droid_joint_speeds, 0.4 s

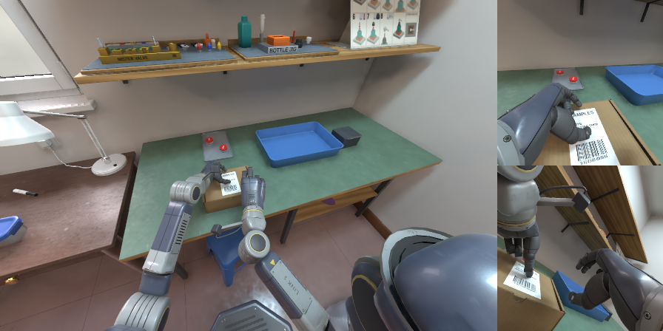R joints 15 -12 -44 113 -87 -44 66, 490 -136 158, 77 -29 -56, 56 -9 82, 48, tips 15 15 124, 24 79 126, 7 78 125, -10 40 66, -22 39 60. L joints -8 28 -17 82 16 -47 41, 604 -66 100, 19 -66 -73, -98 -8 -18, 30, tips 14 -15 124, 15 -76 125, 6 -43 74, -10 -40 66, -21 -39 60. Torso joints 559. Base. Head -16 44. Camera 111 -23 625, 69 -20 -69, -28 -96 0

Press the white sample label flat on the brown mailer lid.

[0.28, 0.05, 0.05, 0.30, 0.31, -0.13, -0.44, 0.48, 0.000, 0.000, 0.000, 0.000, 0.000, 0.000, 0.000, 0.000, 0.000, 0.000, 0.000, 0.000, 0.000, 0.000, 0.000, -0.01, -0.08, 0.00, 0.18, -0.06, -0.10, 0.05, 0.73, 0.004, -0.008, 0.000, 0.000, 0.000, 0.000, 0.000, 0.000, 0.000, 0.000, 0.000, 0.000, 0.000, 0.000, 0.000, 0.001, 0.000, 0.000, 0.000, 0.00, 0.00]
